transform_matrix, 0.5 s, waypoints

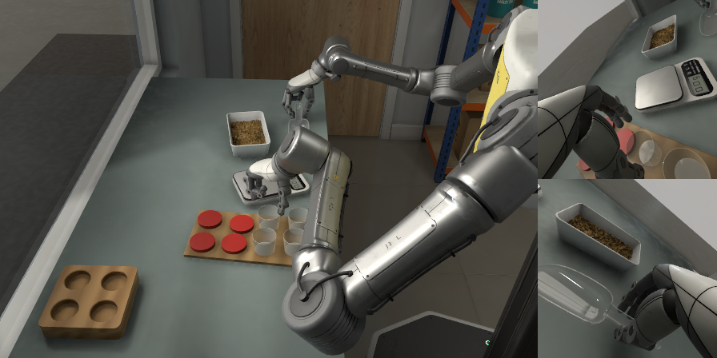R 639 -409 34, 0 0 -100, 95 32 0, 19, tips 15 32 135, 26 67 136, 7 67 136, -11 44 71. L 544 90 90, 0 0 -100, -92 39 0, 65, tips 12 -10 134, 26 -92 135, 6 -92 135, -11 -43 72. Base. Camera 210 950 863, 29 -74 -61, -93 -36 0
right matrix: -0.319 0.948 -0.003 0.639 0.948 0.319 0.001 -0.409 0.002 -0.002 -1.000 0.034; gripper: 0.019; thumb: 0.015 0.032 0.135; index: 0.026 0.067 0.136; middle: 0.007 0.067 0.136; ring: -0.011 0.044 0.071
left matrix: -0.391 -0.920 0.000 0.544 -0.920 0.391 0.003 0.090 -0.003 0.001 -1.000 0.090; gripper: 0.065; thumb: 0.012 -0.010 0.134; index: 0.026 -0.092 0.135; middle: 0.006 -0.092 0.135; ring: -0.011 -0.043 0.072
base: 0.000 0.000 0.000

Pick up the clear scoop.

right matrix: -0.319 0.948 -0.003 0.639 0.948 0.319 0.001 -0.409 0.002 -0.003 -1.000 0.034; gripper: 0.000; thumb: 0.018 0.060 0.125; index: 0.024 0.055 0.131; middle: 0.006 0.056 0.130; ring: -0.011 0.044 0.066
left matrix: -0.391 -0.920 0.000 0.543 -0.920 0.391 0.003 0.090 -0.003 0.001 -1.000 0.090; thumb: 0.012 -0.011 0.134; index: 0.026 -0.091 0.135; ring: -0.010 -0.043 0.071
